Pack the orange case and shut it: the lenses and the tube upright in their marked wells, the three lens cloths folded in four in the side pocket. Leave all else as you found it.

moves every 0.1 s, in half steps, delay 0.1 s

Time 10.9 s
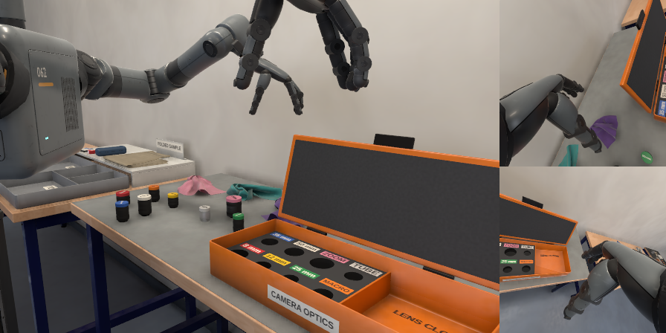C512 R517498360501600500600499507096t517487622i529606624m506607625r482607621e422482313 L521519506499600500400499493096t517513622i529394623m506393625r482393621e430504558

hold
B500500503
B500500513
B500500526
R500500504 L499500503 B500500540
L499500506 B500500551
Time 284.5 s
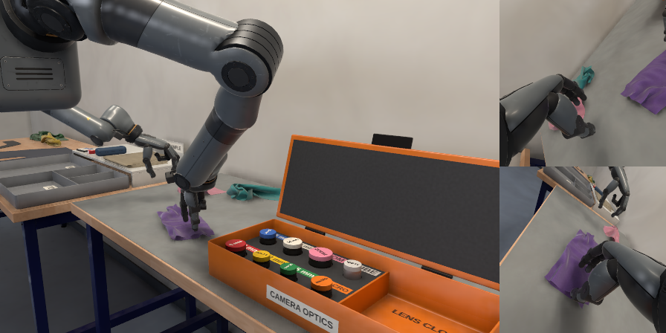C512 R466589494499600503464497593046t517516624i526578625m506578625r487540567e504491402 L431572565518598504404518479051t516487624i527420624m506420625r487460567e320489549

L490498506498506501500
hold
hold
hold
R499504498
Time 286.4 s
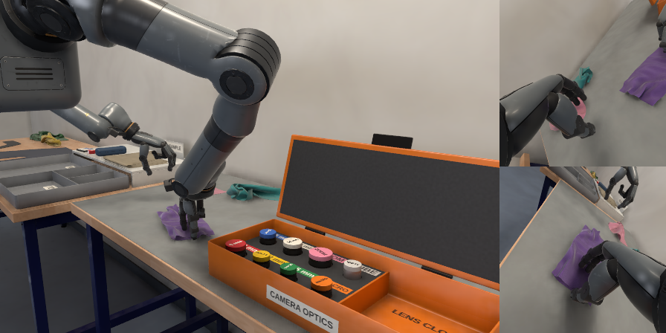C512 R466594493499600501464499593046t517516624i526578625m506578625r487540566e502495404 L429571567517598503403518483051t516487624i527420624m506420625r487460567e320486550

R498502504506500501500t500505500i500495500m500495500
R499504506m500495500
R497504507i500495500m500495500
R497504509i500495500m500495500
R497504509i500495500m500495500
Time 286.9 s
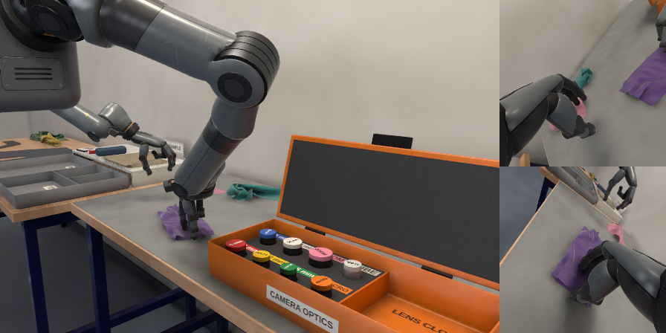C512 R465594494499600503464497593041t516514624i526572625m506572625r487540566e502496403 L429571566517598503403518483051t516487624i527420624m506420625r487460567e320486550

R498504508i500495500m500495500
R498504508i500495500m500495500
R498504508t500508500i500495500m500495500
R498504508i500495500m500495500
R498504508i500495500m500495500
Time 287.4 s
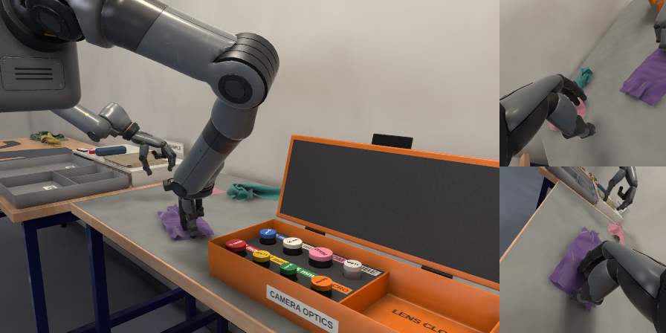C512 R465594496499600503464497593034t516514624i525565625m506565625r487540566e502497405 L429571566517598503403518483051t516487624i527420624m506420625r487460567e320486550

R497504509t501510499i500495500m500495500
R497504509t501511499i500495500m500495500
R497504509t501511499i499495500m500495500
R498504508i499495500m500495500
R498504508t501510500i499494500m500495500
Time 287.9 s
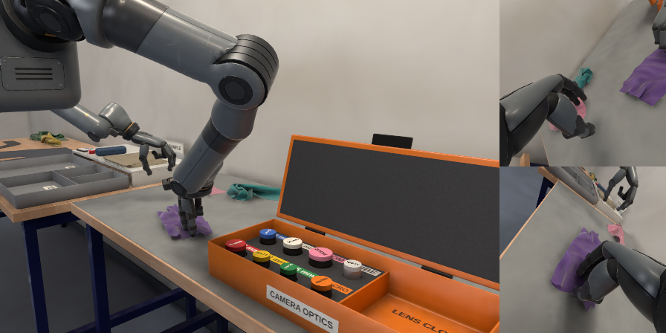C512 R464594497499600503464497593021t516519624i524557625m506557625r487540566e502497406 L429571566517598503403518483051t516487624i527420624m506420625r487460567e320486550

Ri499494500m500494500
R499504506t501511499i499494499m500494499
Rt500513499i500494499m500494500
Rt500513499
Rt500513499m500498500
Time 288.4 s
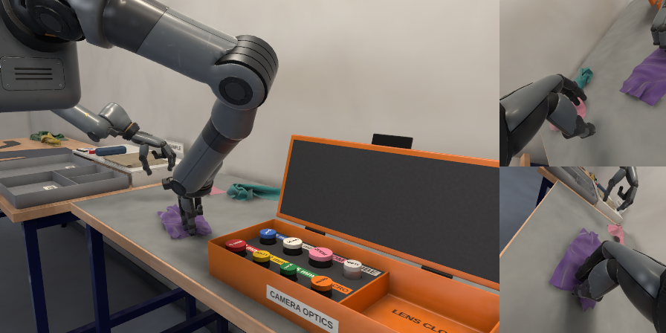C512 R464594498499600503464497593010t516522625i524549624m506549625r487540566e502497407 L429571566517598503403518483051t516487624i527420624m506420625r487460567e320486550

Rt501513499
Rt501513499
Rt501513499
Rt501514498
Rt501514498i500502501
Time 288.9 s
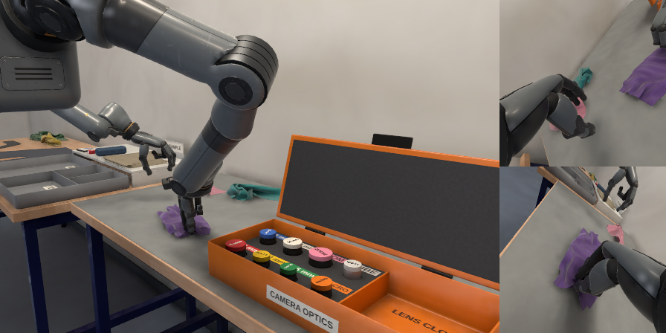C512 R464594498499600503464497593000t516531626i524548624m506547625r487540566e502497407 L429571566517598503403518483051t516487624i527420624m506420625r487460567e320486550

hold
Rt501513497i500499500m500497499
Rt502516495i500495498m500495497r500500497
Rt502519494i499493498m500494497
Rr500500497
Rr500500497
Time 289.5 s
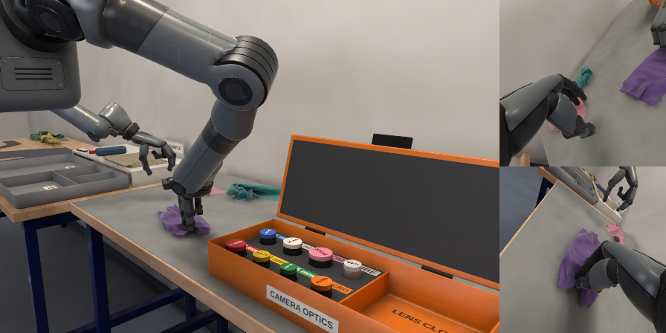C512 R464594498499600503464497593000t516537625i524548624m506548625r487540564e502497407 L429571566517598503403518483051t516487624i527420624m506420625r487460567e320486550

R501504502501500502500r500500497
Rr500500497
Rr500500497
Rt503519494i500497499m500493496
Rt503524491i500494497m500491494r500501498
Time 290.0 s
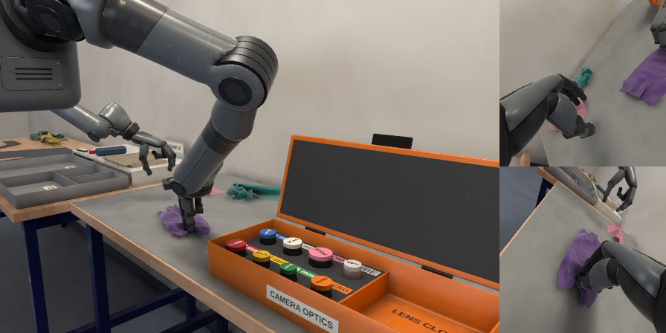C512 R464594498499600504464496593000t516537625i523545623m506548625r487540559e502497406 L429571566517598503403518483051t516487624i527420624m506420625r487460567e320486550

Rt503525490m500490494r500501498
hold
Rt504524491r500501499 L500500500
hold
R500502500r500501499
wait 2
R500500500
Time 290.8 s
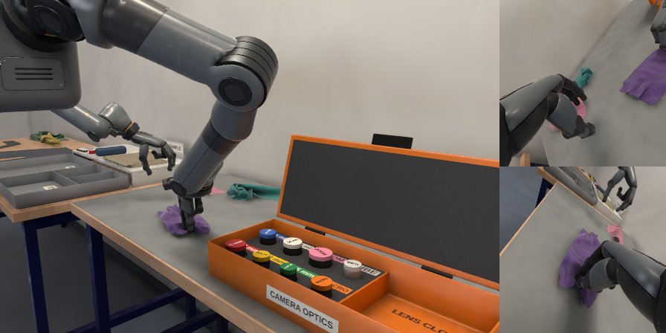C512 R464594498499600504464496593000t516538625i523546623m506549625r486542556e502498406 L429571566517598503403518483051t516487624i527420624m506420625r487460567e320486550

R498498501
R499494503
R499490503
R499486503
R499484503
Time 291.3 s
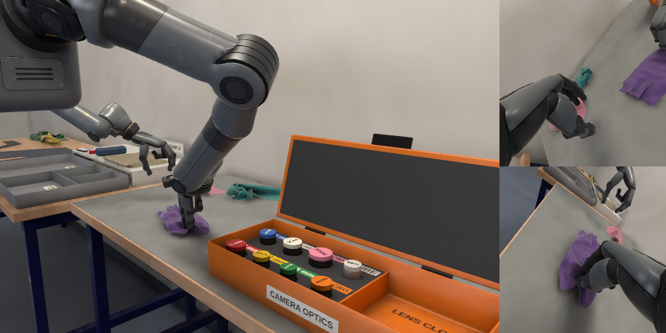C512 R463592499498600504464496593000t516539624i523547624m506549625r486542556e502496407 L429571567517598503403517483051t516487624i527420624m506420625r487460567e320486550

R499482503
R499482503e507482507
R499484503
R498488501
R498492501
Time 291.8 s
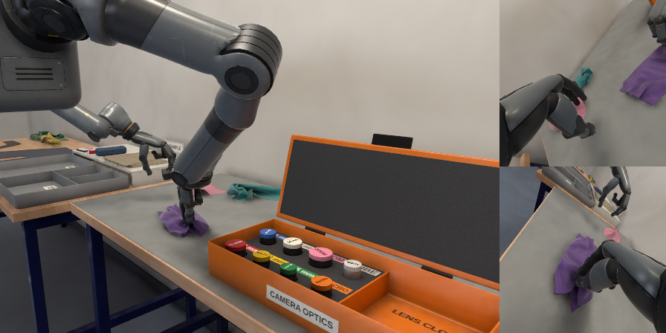C512 R463588500498600504464496593000t516539624i523547624m506549625r486542556e503493407 L429571567517598503403518483051t516487624i527420624m506420625r487460567e320486550

R500494500
R500496500
hold
hold
R500504500
R500506500503500501500
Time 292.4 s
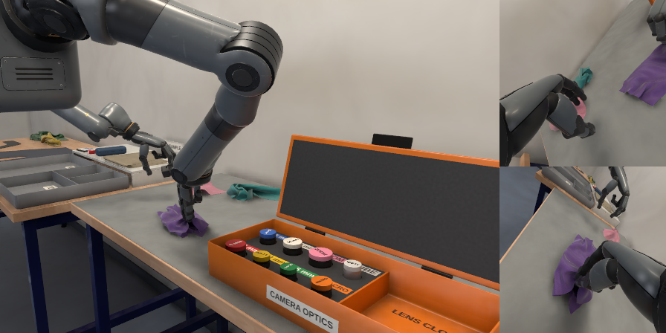C512 R463587500498600504464496593000t516539624i523547624m506549625r486542556e504492408 L429571566517598503403518483051t516487624i527420624m506420625r487460567e320486550

R500510500503498501500
R500514500503498501500
R498516501504498502500
R500520500504500502500
R498520501506500501500
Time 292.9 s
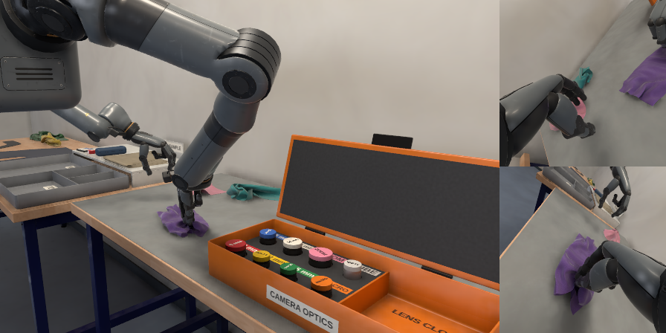C512 R463591500497600506463493593000t516539624i523547624m506549625r486542556e502496406 L429571566517598503403518483051t516487624i527420624m506420625r487460567e320486550

R498518504506498501500
R495512510
R493504519
R491500520501500502500
R493500519
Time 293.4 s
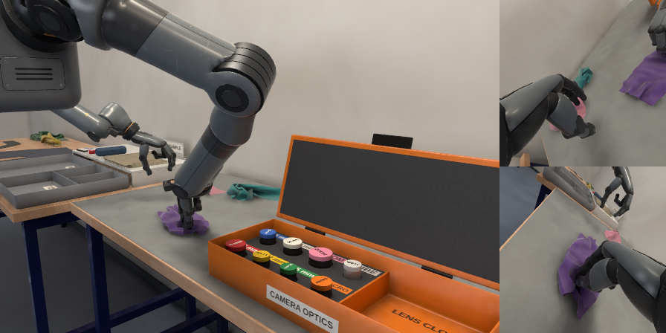C512 R462594503496600509462490592000t516539624i523547624m506549625r486542556e500500408 L429571566517598503403518483051t516487624i527420624m506420625r487460567e320486550

R491500520
R491500520
R492500517
R494500513
R497500509
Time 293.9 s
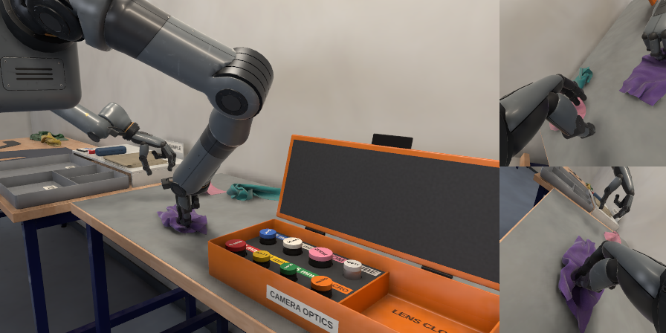C512 R460594508496599510462489592000t516539624i523547624m506549625r486542556e500502412 L429571566517598503403518483051t516487624i527420624m506420625r487460567e320486550

R497500507
hold
hold
hold
R501500497t503519493i500495498m500493496r500500501
Rt502502498i501510502m500507499r500499504
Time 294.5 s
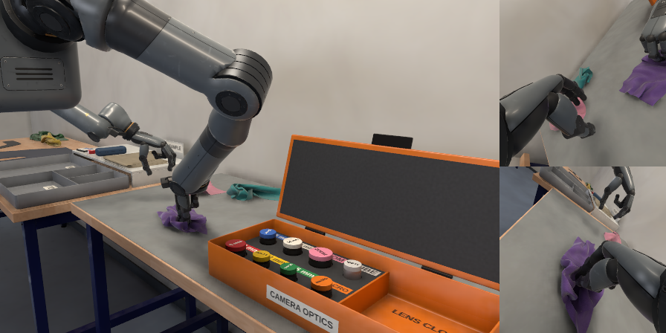C512 R459594509496599510462490592000t516539624i523547624m506549625r486542556e500502413 L429571566517598503403518483051t516487624i527420624m506420625r487460567e320486550

R501498494t501483500i502526503m500522500r500497507
R501498494t501476499i502525501m500526500r500499506
R503498493t500477500m500522500r500500506
Ri501510498r500500504
R501500494t500496500
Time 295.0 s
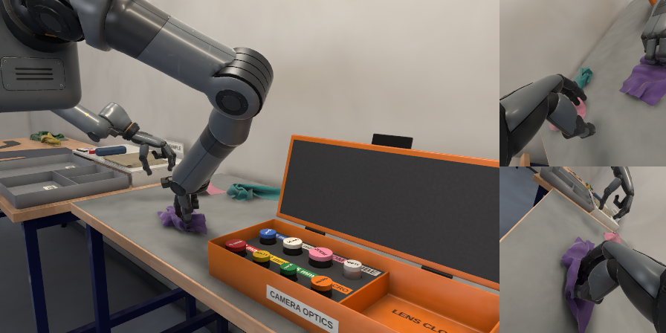C512 R460593508496599510462489592042t517517624i526574625m506577625r487541565e500501411 L429571566517598503403518483051t516487624i527420624m506420625r487460567e320486550

R503500493t500499500m500501500
R503498493i500502500r500500501
R502498496
R501500497
hold
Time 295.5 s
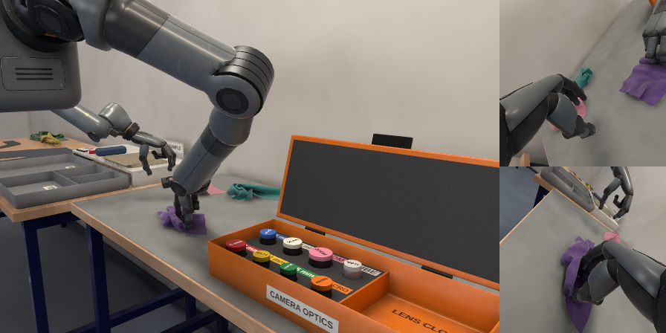C512 R460593506496599510462490592045t517516624i526578624m506578625r487540567e500501410 L429571566517598503403518483051t516487624i527420624m506420625r487460567e320486550

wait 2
R499494498
R501488497
R501482497
R502476496
R503468498499500498500
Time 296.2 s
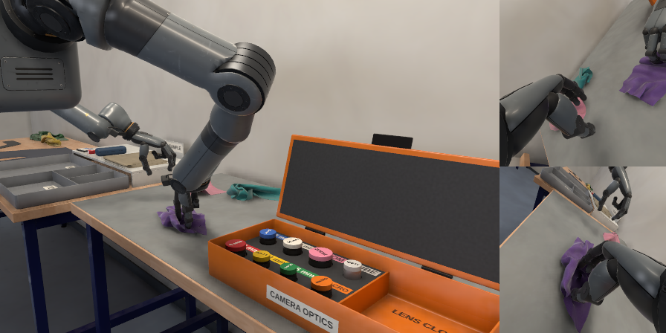C512 R460590506496599510462489592045t517516624i526578624m506578625r487540567e501498409 L429571566517598503403518483051t516487624i527420624m506420625r487460567e320486550

R501464502
R497466509496496498500
R493472519492492498500
R490478525491492497500
R492486524492494495500
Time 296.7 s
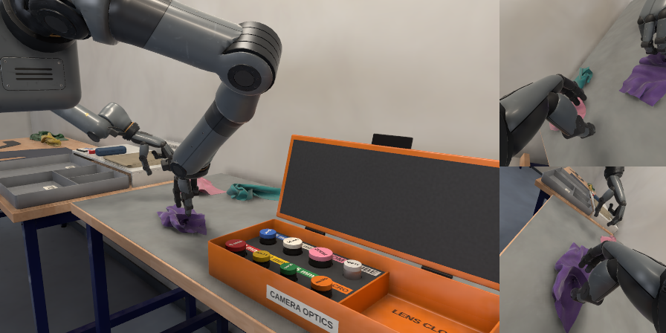C512 R460582508497600506459494591045t517516624i526578624m506578625r487540567e505488417 L429571566517598503403518483051t516487624i527420624m506420625r487460567e320486550

R495492518493496497500
R498492511496496498500
R498496504497498499500
hold
hold
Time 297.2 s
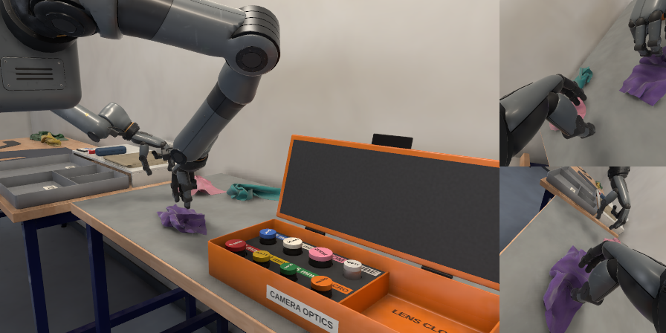C512 R458580511499600501456498590045t517516624i526578624m506578625r487540567e505484424 L429571566517598503403518483051t516487624i527420624m506420625r487460567e320486550

hold
R501500497502504499500 L505502492500502500500
R503498493503510501500 L511504484499504503500
R505498490506516501500 L518508472500504504500
R509498487506520501500 L522510464499506506500
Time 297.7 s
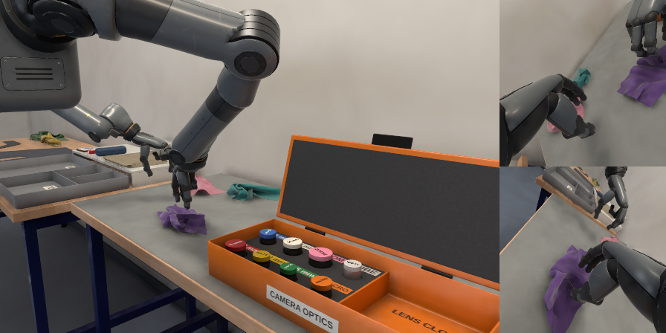C512 R459580511499600503461497592045t517516624i526578624m506578625r487540567e505486421 L430572564516599503403516484051t516487624i527420624m506420625r487460567e321487550

R511500484507524500500e489542443 L530514454500508507500
R511498481510530501500e485546436 L534516450501508509500
R513498480508532502500e478550433 L535520444499508510500
R513498480508532502500e474548438 L534518442498510508500
R511498481510532501500e472544442 L535516444498510508500
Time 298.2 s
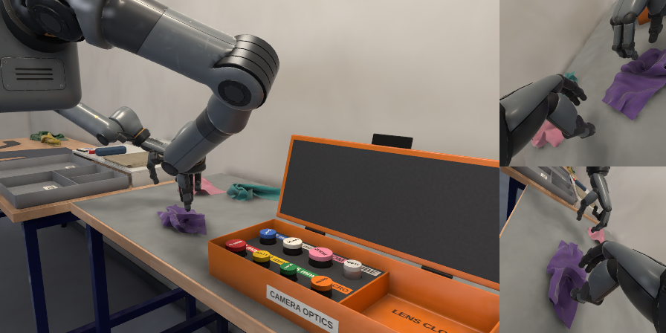C512 R463579506500599510488490599045t517516624i526578624m506578625r487540567e500499402 L440577550508600501401508493051t516487624i527420624m506420625r487460567e331493553

R511500481509532499500 L534520445498508508500
R511498481509532499500 L533524448500508507500
R511498481510532501500 L529530453500508507500
R511500481507528500500 L519536466
R509500485506524501500 L511538481499502503500
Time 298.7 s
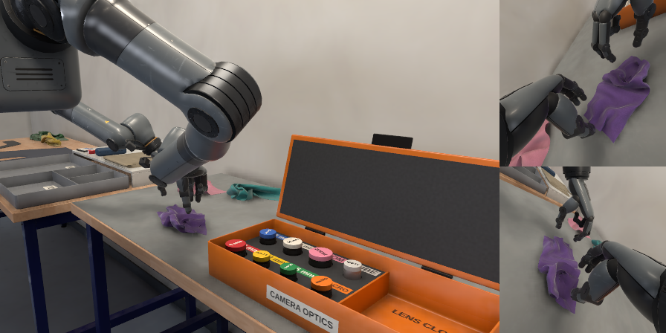C512 R466579501504598518517482597045t517516624i526578624m506578625r487540567e492509389 L447584537502600500400502500051t516487624i527420624m506420625r487460567e341502553

R505498490506518501500 L503536491
R503500493504512500500 L502524496
R501500497502506499500 L501514497
hold
hold
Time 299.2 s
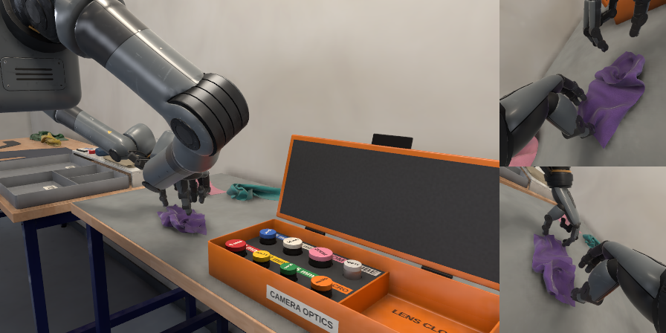C512 R467579499506598520527479594045t517516624i526578624m506578625r487540567e489512386 L448590535501600500400501500051t516487624i527420624m506420625r487460567e343506552

hold
R500500500 L498502501
L498506501
L500512500
L502514499
L500516500
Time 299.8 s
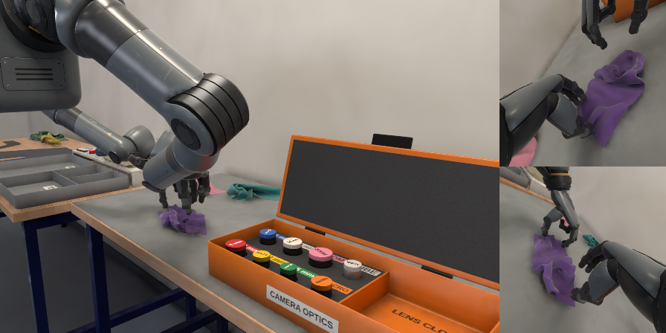C512 R467579499506598520526479594045t517516624i526578624m506578625r487540567e489512386 L448592535501600500400501500051t516487624i527420624m506420625r487460567e343507551

L500516500
L500512500
L500508500
L500506500
hold
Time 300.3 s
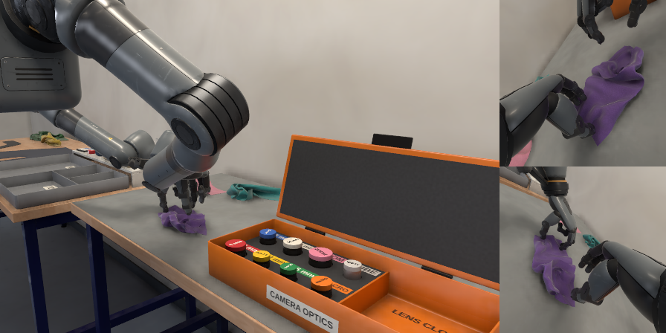C512 R467579499506598520526479594045t517516624i526578624m506578625r487540567e489512386 L448595535501600500400501500051t516487624i527420624m506420625r487460567e343509550

hold
R497502499498506501500t500503500i500498500m500497500
R492506498497510502500i500499500m500499500 Lt501499499
R487508499495514503500t500508499i500497500m500496499r500500498
R483510496494520502500t500503500i500497500m500497500r500500499e488522515
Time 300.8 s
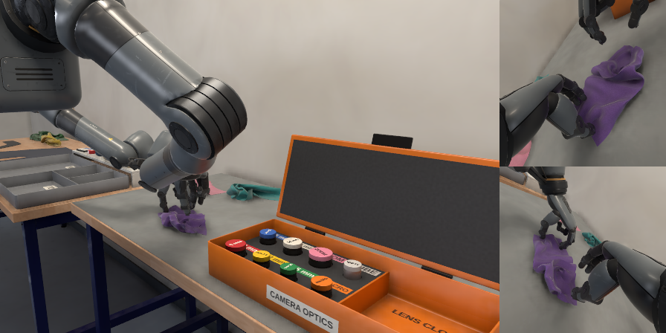C512 R466580499505598518533482593040t517519623i526576624m506576624r487540567e488514387 L448595535501600500400501500050t517487623i527420624m506420625r487460567e343509550

R478512495492526503500t500505499m500497499
R473514496491530504500t500499500m500499500r500500501
R473516496489532505500t500503500i500498500m500499500
R476518496491532504500t501509499i500495500m500496500r500500498
R479526497493526504500t500498500i500499500m500500501r500500501
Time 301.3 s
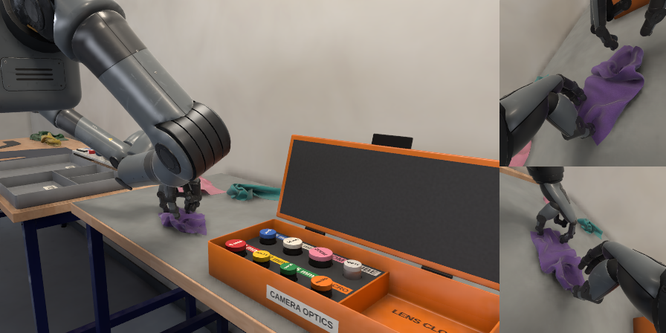C512 R459584497505600508557491581031t517525623i526572624m506572624r487540566e480524392 L448595535501600500400501500050t517486623i527420624m506420625r487460567e343509550

R485534498495518503500i500501500r500500501 Lt500500501
R492536498e486512511
R497532499t500497501m500501500
R500522500
R498516501
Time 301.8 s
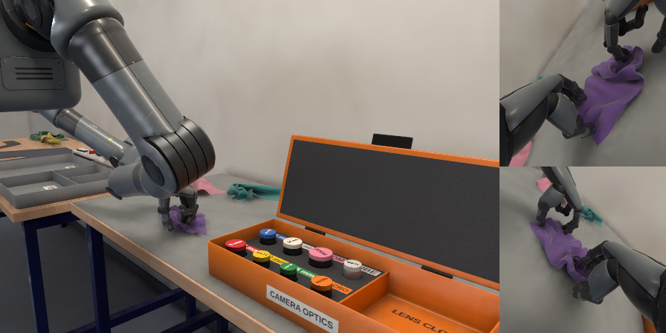C512 R457592497504600505564493577036t517520624i526573624m506573625r487540567e476528395 L448595535501600500400501500050t517487624i527420624m506420625r487460567e343509550

R498508501
Lt499500499
hold
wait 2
Rt500506500i500496500m500495500
R500500500
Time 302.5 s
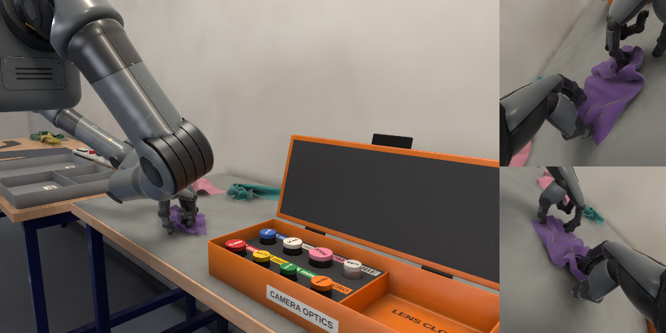C512 R457593497504600505564493577036t517521624i526573624m506573625r487540567e476528395 L448595535501600500400501500050t516487623i527420624m506420625r487460567e343509550

Rt500506500i500496500m500495500 Lt500500501
Rt500505500i500496500m500495500
Rt500504500i500496500m500495500
Rt500505500i500496500m500495500
Rt500505500i500496500m500495500 Lt501500500
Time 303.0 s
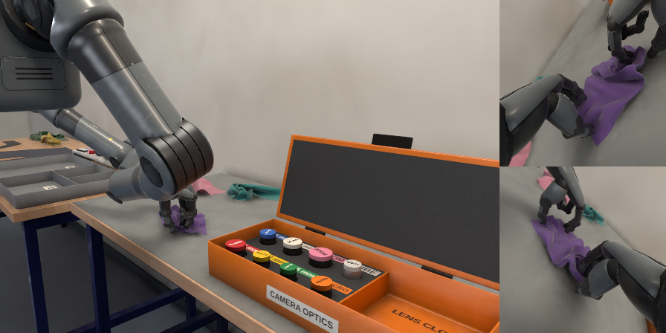C512 R457593497504600505564493577018t517530624i525565624m506564625r487540567e476528395 L448595535501600500400501500050t516487624i527420624m506420625r487460567e343509550

Rt500505500i500496500m500495500
Rt500505500i500496500m500495500
Rt500505500i500496500m500494500
Rt500505500i500496500m500494500 Lt500500499
Rt500505500i500495500m500494500
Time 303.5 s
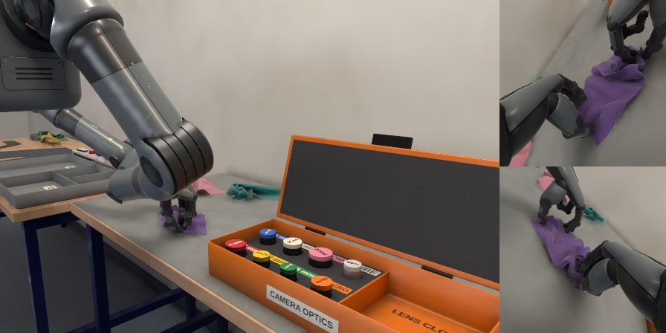C512 R457593497504600505564493577004t517537624i525560625m506556625r487540567e476528395 L448595535501600500400501500050t517486624i527420624m506420625r487460567e343509550

Rt500505500i500495500m500494500
Rt500506500i500495500m500494500
Rt500507499i500495500m500494499
Rt500507499i499494500 Lt500500501
Rt500504498i499494499m500496498
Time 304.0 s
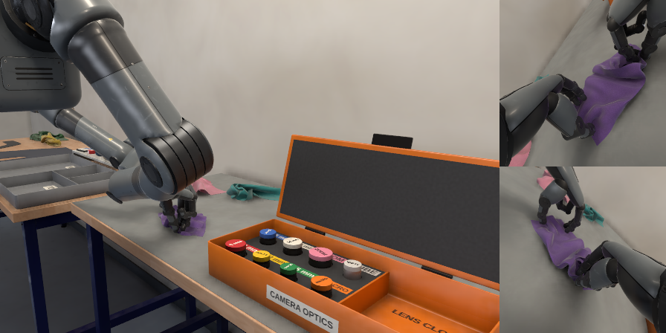C512 R457593497504600505564493577000t517539625i524554626m506552626r487540567e476528395 L448595535501600500400501500050t517487623i527420624m506420625r487460567e343509550

Rt500507498i500496499m500495498
Rt501512497i500495498m500493497r500500499
Rt502518495i499493497m500491496r500500497
Rt502520493i499491496m500490494
Rr500500497
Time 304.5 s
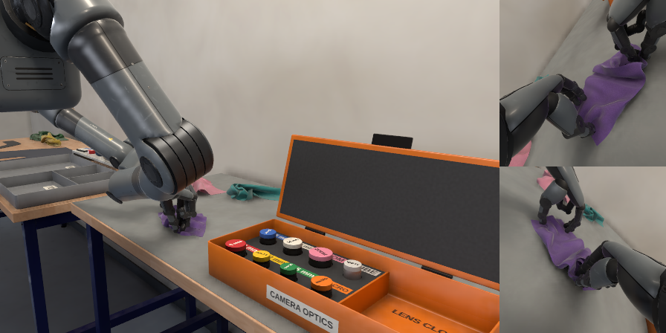C512 R457593497504600505564493577000t516540625i524554625m506551626r487540564e476528395 L448595535501600500400501500050t517487624i527420624m506420625r487460567e343509550

Rr500500497
Rr500500497 Lt500500499
R500502500r500500497
Rr500500497
hold
R500500500r500501497
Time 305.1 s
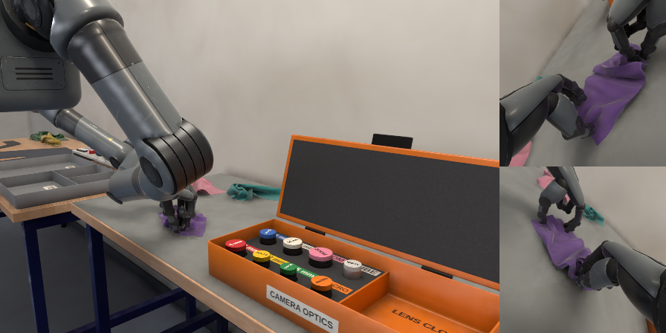C512 R457594497504600505564493577000t516540625i524554625m506551626r487540560e476528395 L448595535501600500400501500050t517487623i527420624m506420625r487460567e343509550

Lt500500501
hold
Rr500501499
hold
R500502500r500501499
hold
R500500500
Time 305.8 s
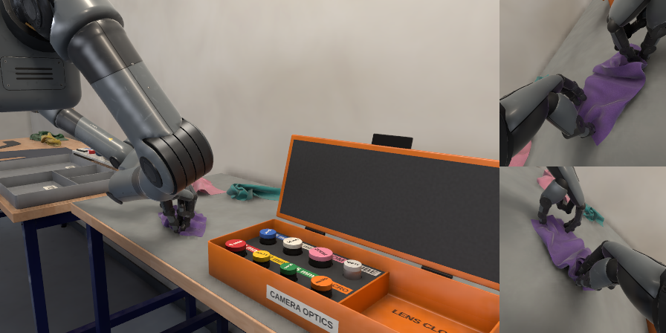C512 R457594497504600505564493577000t516540625i524554625m506551626r486542556e476528395 L448595535501600500400501500050t517487624i527420624m506420625r487460567e343509550

hold
Lt500500499
R501500497502502499500
R500498493502506496500
R500496486506508494500
R500494481509512492500
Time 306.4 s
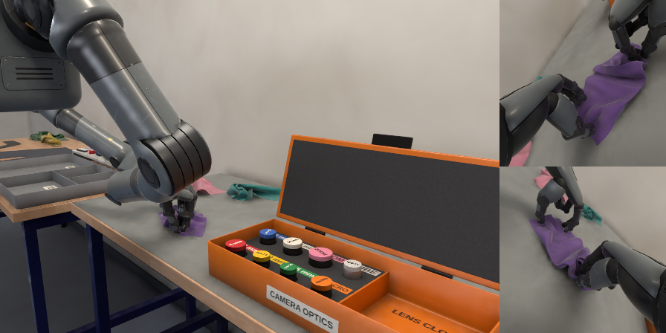C512 R457593496507599507566490574000t517540625i524554625m506551626r486543556e474529393 L448595536501600500400501500050t517487623i527420624m506420625r487460567e343509550

R501492476511516488500 Lt500500501
R501492471515520486500
R499494469515522483500
R498500471514524481500e474512488
R497502473514522481500
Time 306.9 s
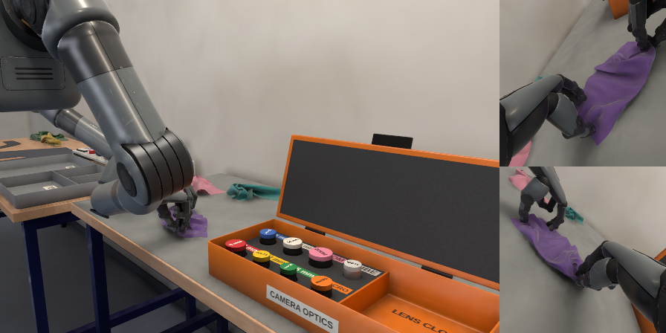C512 R458591489521597516575474561000t517540625i524554625m506551626r486543556e469530388 L448595535501600500400501500050t517487624i527420624m506420625r487460567e343509550

R498504478512518485500 L500500500
R496504483509514487500m500490495
R499504487506512491500
R499502491504508495500 Lt500500499
hold
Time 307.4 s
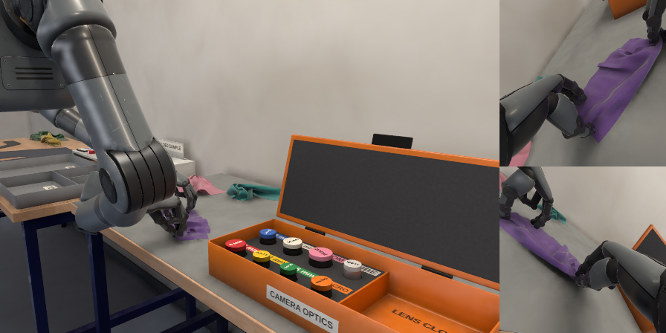C512 R458592484535591521579460546000t517540625i524554625m506551626r486543556e463534387 L448595535501600500400501500050t517486624i527420624m506420625r487460567e343509550

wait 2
Rt502518494i499491497
R499498498t501509497i500499499m500499498r500499502 Lt500500501
Rt500490499i501513500m500515499r500499505
R497498499t500479500i502521500m500522500r500498509
R497498499t500474499m500525499r500499508
